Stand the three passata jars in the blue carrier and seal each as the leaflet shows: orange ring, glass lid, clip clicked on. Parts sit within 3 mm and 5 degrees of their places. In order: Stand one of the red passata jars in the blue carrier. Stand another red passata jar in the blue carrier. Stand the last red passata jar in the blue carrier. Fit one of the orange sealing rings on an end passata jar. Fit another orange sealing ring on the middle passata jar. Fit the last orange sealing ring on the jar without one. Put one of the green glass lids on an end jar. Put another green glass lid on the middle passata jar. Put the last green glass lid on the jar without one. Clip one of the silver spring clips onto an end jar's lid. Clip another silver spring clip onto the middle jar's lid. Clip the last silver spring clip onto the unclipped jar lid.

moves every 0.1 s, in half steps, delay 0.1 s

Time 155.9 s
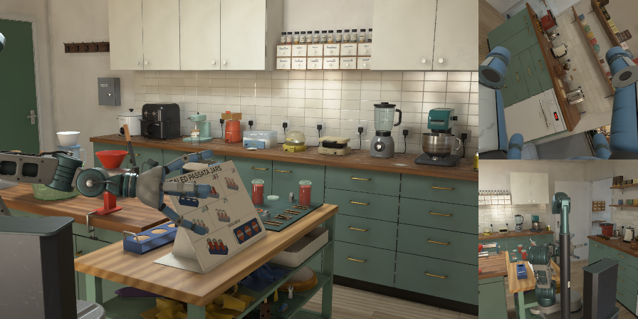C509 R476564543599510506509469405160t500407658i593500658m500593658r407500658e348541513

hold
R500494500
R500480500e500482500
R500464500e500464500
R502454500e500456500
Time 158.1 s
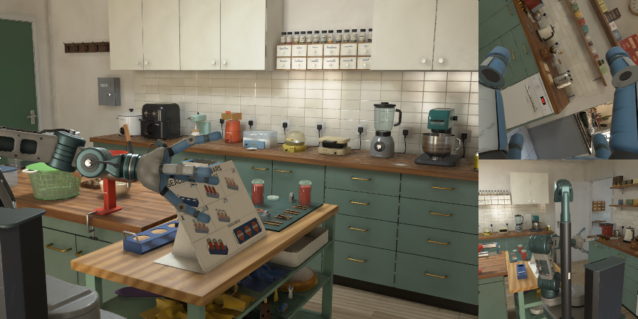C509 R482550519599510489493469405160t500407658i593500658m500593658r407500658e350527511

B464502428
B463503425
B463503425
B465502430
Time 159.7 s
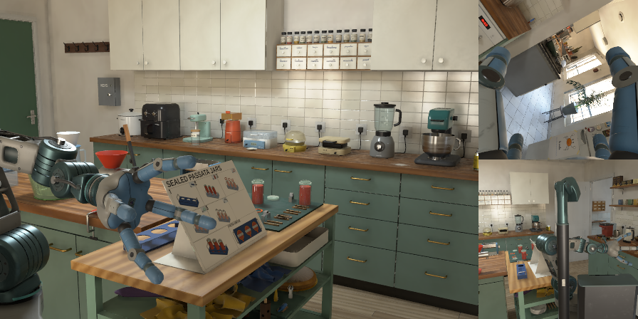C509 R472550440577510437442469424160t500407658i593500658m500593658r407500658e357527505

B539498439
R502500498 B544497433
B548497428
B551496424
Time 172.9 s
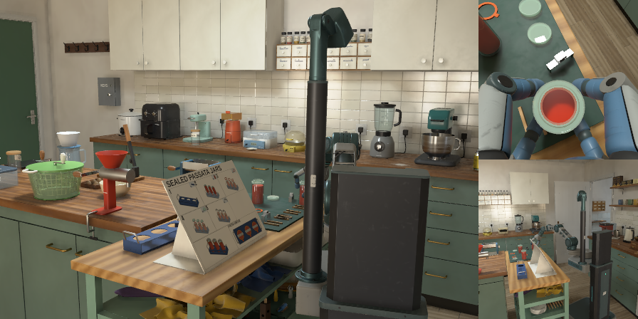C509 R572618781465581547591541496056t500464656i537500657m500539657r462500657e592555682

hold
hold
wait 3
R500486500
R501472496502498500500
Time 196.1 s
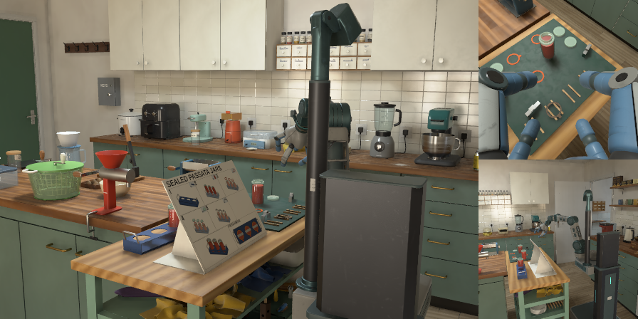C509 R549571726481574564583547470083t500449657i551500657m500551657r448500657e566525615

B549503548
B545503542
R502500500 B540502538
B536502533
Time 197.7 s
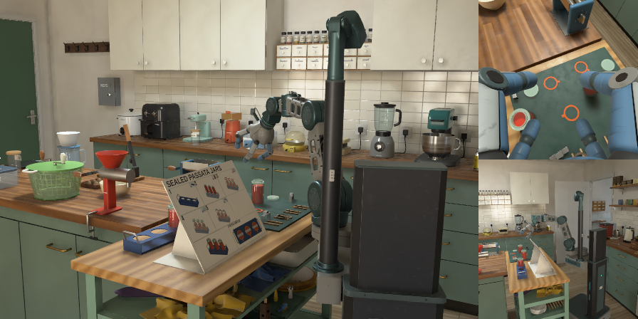C509 R509571748461574554588547499083t500449657i551500657m500551657r448500657e563525646

hold
hold
hold
hold
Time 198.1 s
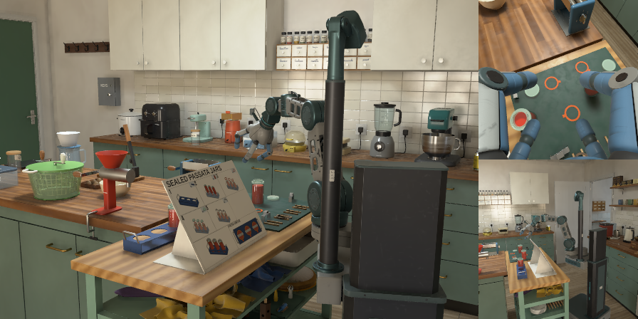C509 R509571747461574554588547499083t500449657i551500657m500551657r448500657e562525646

R493508492498498498500 B500500500
R485518485
R471538473497496495500
R463556463495492493500
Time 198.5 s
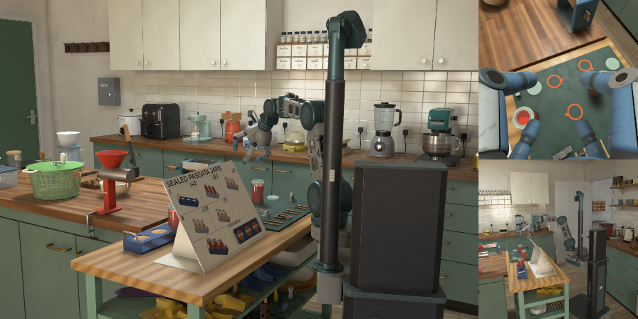C509 R506574745461575553589546500083t500449657i551500657m500551657r448500657e562526645

R455576454497488493500
R453584451497488495500
R455572454495488497500
R460554459492490498500
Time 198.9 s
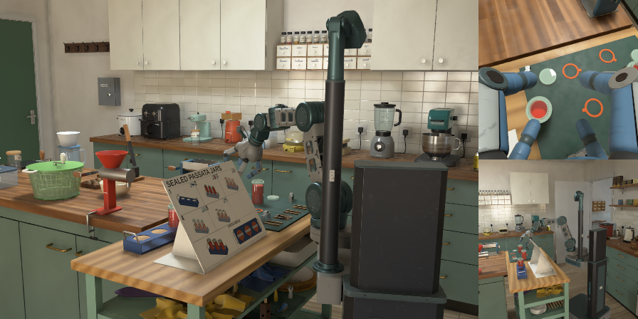C509 R496590735460579547590542506083t500449657i551500657m500551657r448500657e558526643

R471538471494494499500
R481526482496496499500
R493514492
R500504498
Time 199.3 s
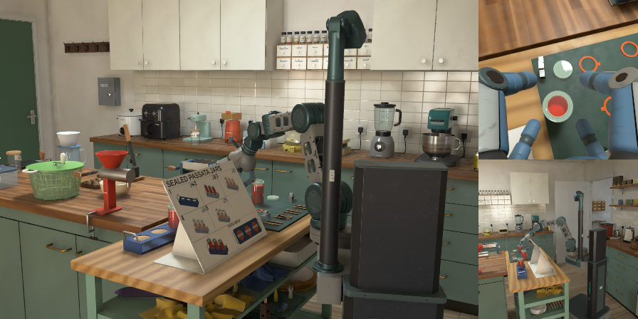C509 R490598730459581542591542508083t500449657i551500657m500551657r448500657e555527643

hold
hold
R500512500
R500528500
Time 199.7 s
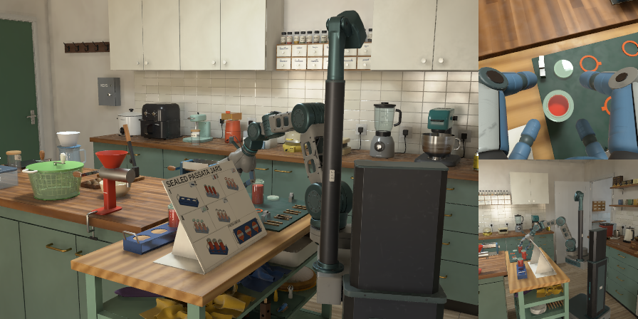C509 R491598730459581542590542508083t500449657i551500657m500551657r448500657e555527643

R500548500
R500562500
R500566500
R500558500
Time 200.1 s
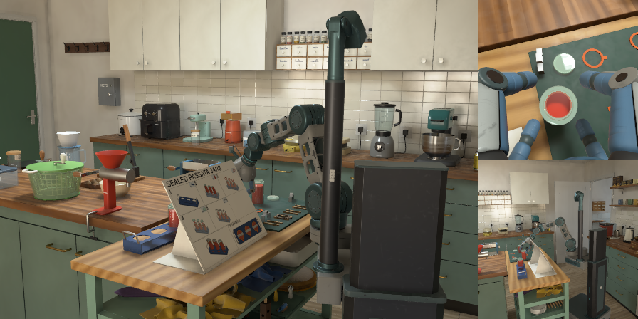C509 R491609730459581542591542508083t500449657i551500657m500551657r448500657e553529645

R500544500
R502528500
R502512498
hold
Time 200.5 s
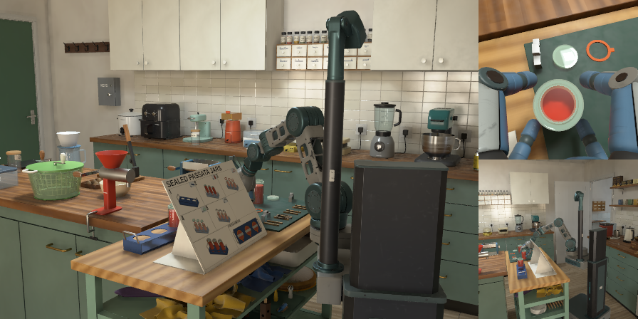C509 R491618730459581542590542508083t500449657i551500657m500551657r448500657e551531648

R500500500
Rt500504500i495500500m500495500r505500500
hold
Rt500504500
Rt500504500i496500500m500496500r505500500
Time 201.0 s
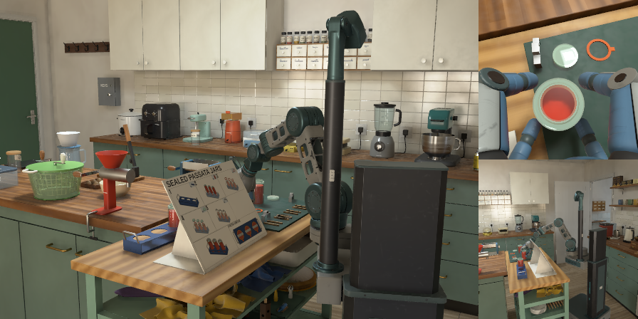C509 R491618730459581542590542508077t500452657i549500657m500548657r451500657e551531649

Rt500504500i496500500m500496500r505500500
Rt500504500i496500500m500496500
Rt500504500i496500500m500496500r505500500
Rt500504500i496500500m500496500r504500500
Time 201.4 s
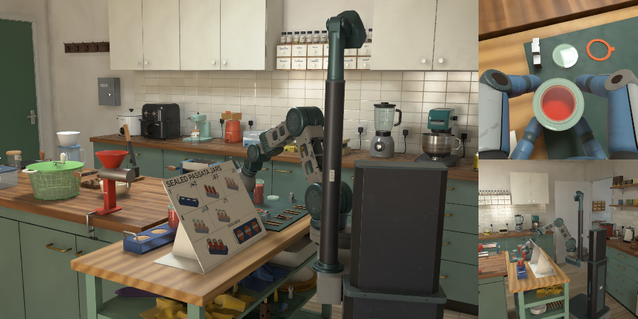C509 R491618730459581542590542508068t500456657i544500657m500544657r456500657e551531649

Rt500504500i496500500m500496500r504500500
Rt500504500i496500500m500496500r504500500
Rt500499500i496500500m500496500r504500500
Rt500499500i500500501m500500501r500500501
Rt500508497i487500496m500487496r512500496
Rt500518494i474500490m500474490r526500490
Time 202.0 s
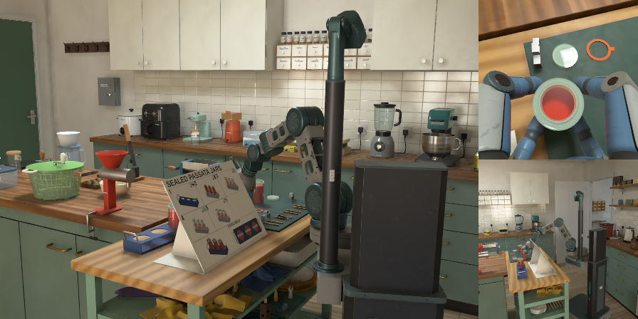C509 R491618730459581542590542508061t500459657i540500658m500540658r461500658e551531648

Rt500524491i465500484m500465484r535500484
Rt500522492
hold
hold
hold
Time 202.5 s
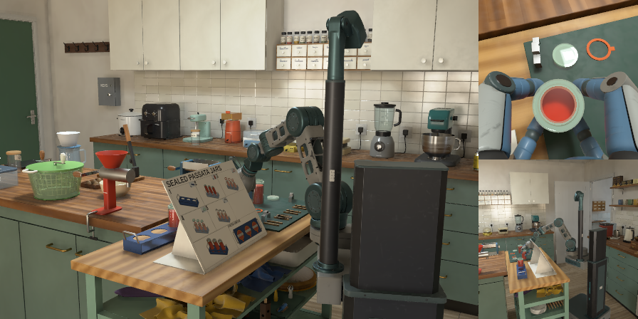C509 R491618730459581542591542508055t500462656i538500657m500537657r463500657e551531649

hold
R500486500
R500468500
R500444502
R503424503e511490478
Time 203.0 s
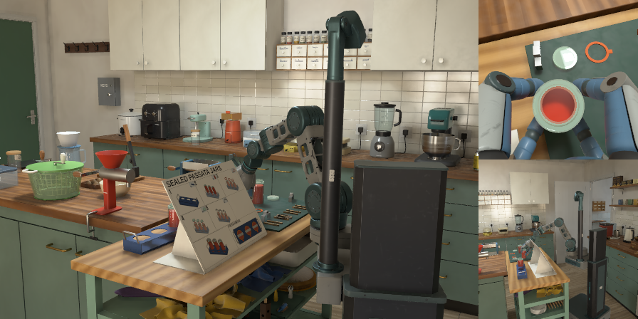C509 R491614730459581542591542508055t500463656i537500657m500537657r463500657e552530648

R514408513
R524400520
R542404523500500500500
R554416514500498500500
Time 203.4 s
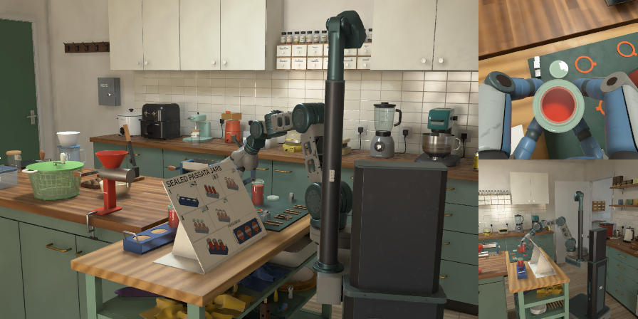C509 R494594733459581542591542508055t500463656i537500657m500537657r463500657e555527644

R563426485500496500500
R565432457500494500500
R560438431500492500500
R551442415498492500500
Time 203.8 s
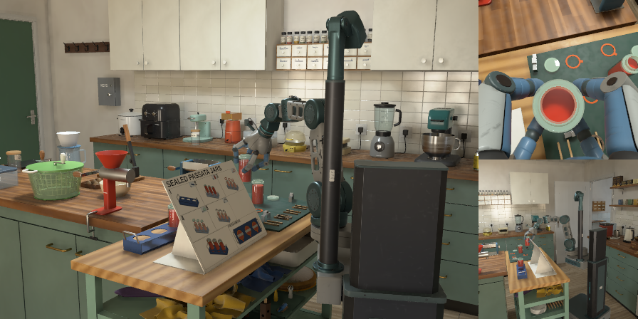C509 R507579727458581541590542511055t500463656i537500657m500537657r463500657e564524638

R536442408498492500500
R522440405498490500500
R502436406498488500500e513502441
R484434411498486500500e507504459
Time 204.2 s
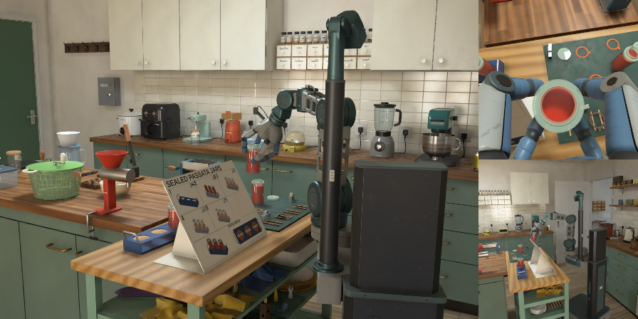C509 R513566708455580538589542517055t500463656i537500657m500537657r463500657e570522621

R463432416498486500500
R446434425498486500500
R430438436498486500500
R418442446500486500500i468501485r533501484
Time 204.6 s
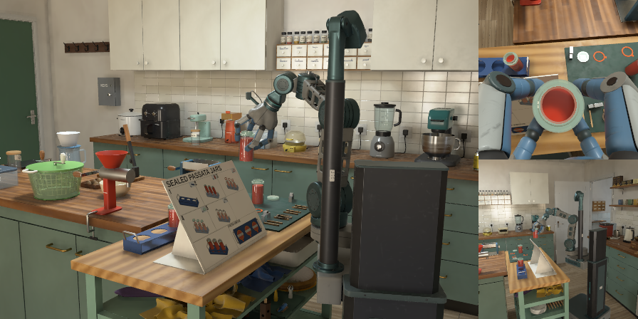C509 R504552691452581534587541526055t500463656i537500657m500537657r463500657e571522615

R407450456500486500500
R399456464500488502500i468501485r533501484
R393466475500488502500i468501486r533501485e453506566
R391474483500488502500i468501486r533501485e445510568
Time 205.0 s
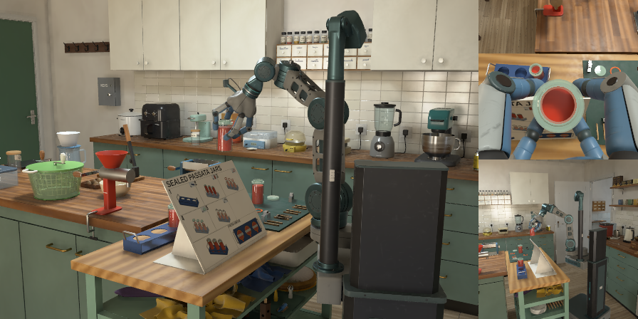C509 R484541682450581529585541533055t500463656i537500656m500537657r463500657e565522626

R396480490500490502500i468501486r533501485e434516560
R403486496500492502500i468501485r533501484e428524550
R417492497501492504500i468501485r533501484e431528536
R435494498501494504500i468501486r533501485e435532527
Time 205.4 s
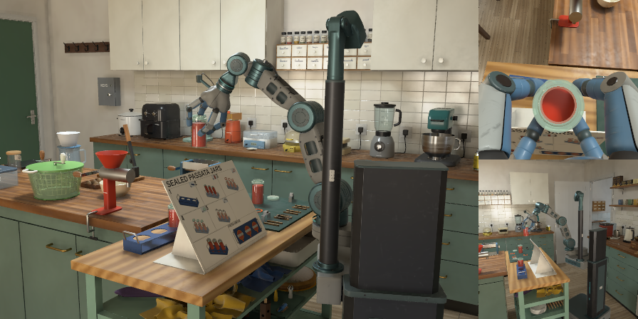C509 R462539680448582525583541538055t500463656i537500657m500537657r463500657e551526639

R454494496i468501486r533501485e445530519
R470496496502498502500i468502486r533501485
R486496497i468502485m499467484r533502484
Ri468502485m499467484r533502484
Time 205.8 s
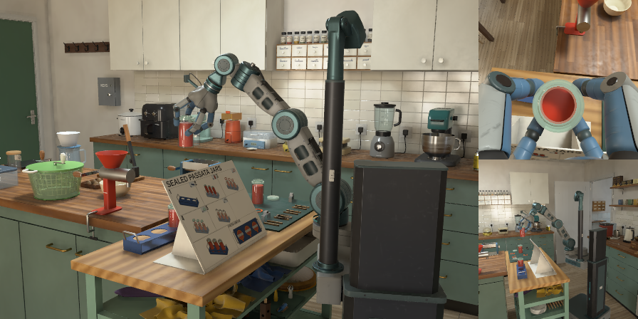C509 R453539679447581524581541541055t500463656i537500657m500537657r463500657e539532644

R502496500i468502486m499467484r533502484
Ri468502486m499467484r533502484
Ri468502486m499467484r533502484
Ri468502486m499467484r533502484
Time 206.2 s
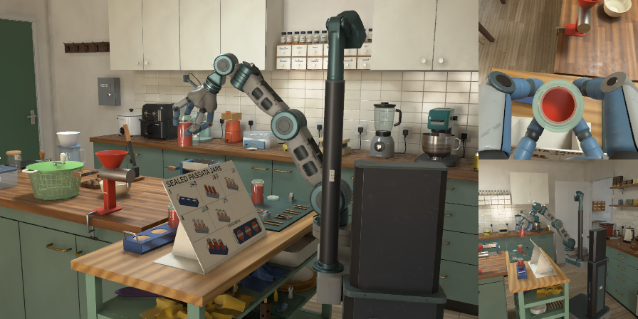C509 R452538679446581524581542541055t500463656i537500657m500537657r463500657e538533644

Ri468502486m499467484r533502484 B497500497
Ri468502486m499467484r533502484 B492500492
Ri468502486m499467484r533502484 B487500487
Ri468502486m499467484r533502484 B482500483
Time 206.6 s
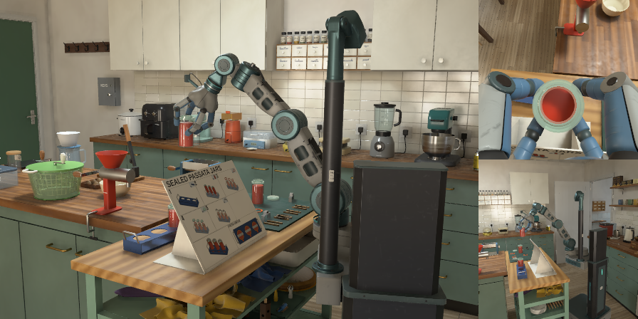C509 R453538680447581525582542539055t500463656i537500657m500537657r463500657e538533643

Ri468502486m499467484r533502484 B476500478
R502498500i468502486m499467484r533502484 B471501472
Ri468502486m499467484r533502484 B466501467
Ri468502486m499467484r533502484 B461501464
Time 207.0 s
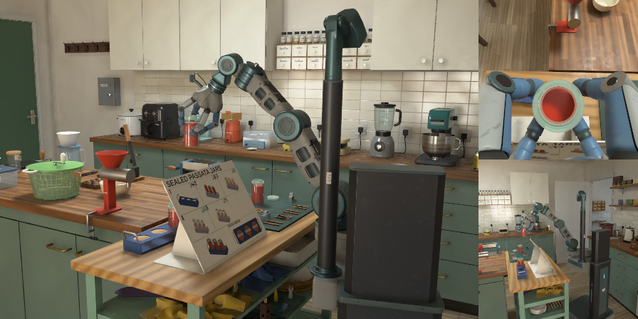C509 R459538681449581529585542533055t500463656i537500657m500537657r463500657e540533638

Ri468502486m499467484r533502484 B457501461
Ri468502486m499467484r533502484 B453502455
Ri468502486m499467484r533502484 B448502450
R504498501i468502486m499467484r533502484 B444503447
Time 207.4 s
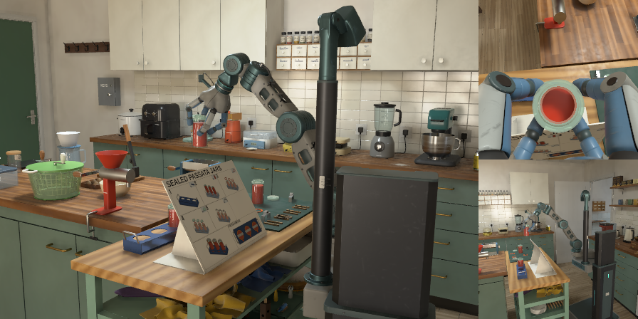C509 R467538680453581536588542521055t500463656i537500657m500537657r463500657e542533627

Ri468502486m499467484r533502484 B442503444
Ri468502486m499467484r533502484 B439503442
Ri468502486m499467484r533502484 B436504440
Ri468502486m499467484r533502484 B433504436
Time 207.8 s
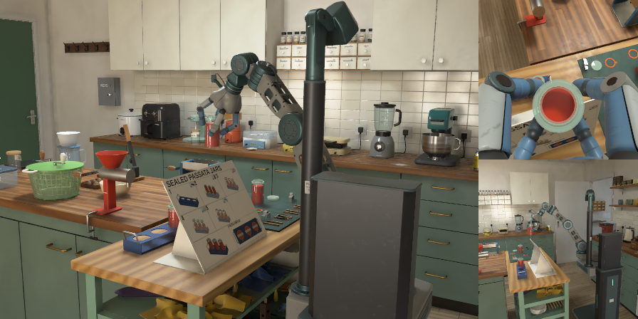C509 R477538677460581543591542505055t500463656i537500657m500537657r463500657e542533612

Ri468503486m499467484r533502484 B431504435
Ri468503486m499467484r533503484 B430504434
Ri468503486m499467484r533503484 B429505432
R502498500i468503486m499467484r533503484 B429505432
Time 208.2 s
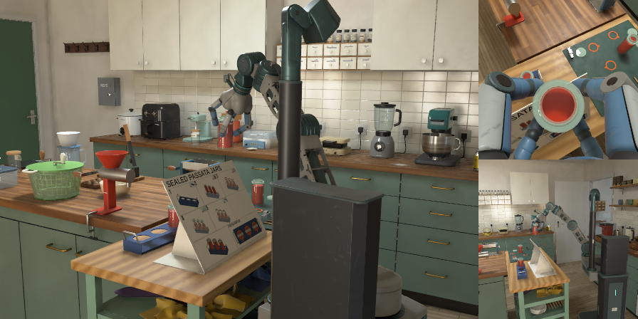C509 R489538671470581551590542487055t500463656i537500657m500537657r463500657e539533595

Ri468503486m499467484r533503484 B428505433
Ri468503486m499467484r533503484 B428505433
Ri468503486m499467484r533503484 B429505433
Ri468503486m499467484r533503484 B430505434
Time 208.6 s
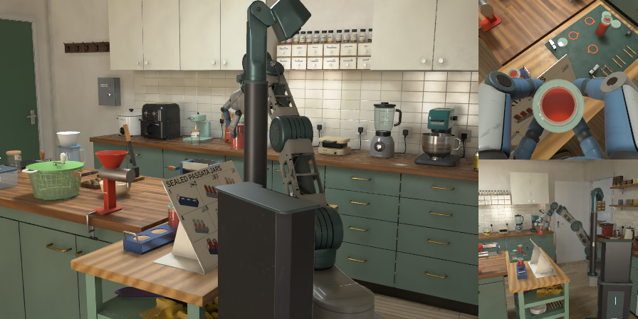C509 R499538665480581555586542470055t500463656i537500657m500537657r463500657e533533578

Ri468503486m499467484r533503484 B431505436
Ri468503486m499467484r533503484 B433505437
Ri468503486m499466484r533503484 B435504440
Rt500520493i468503486m499466484r533503484 B438504443
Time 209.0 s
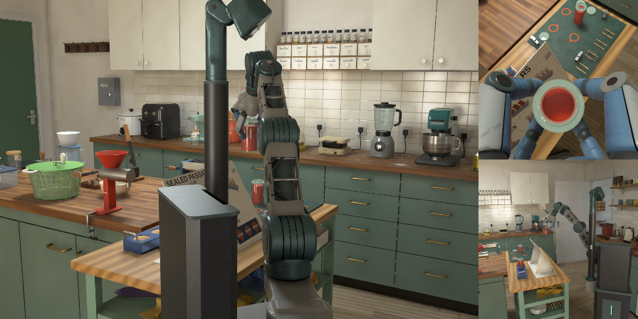C509 R508538654494581559576542451055t500463656i537500657m500537657r463500657e523533564

Ri468503486m499466484r533503484 B441504445
Ri468503486m499466484r533503484 B444504447
Ri468503486m499466484r533503484 B447503452
R498500500i468503486m499466484r533503484 B451503457
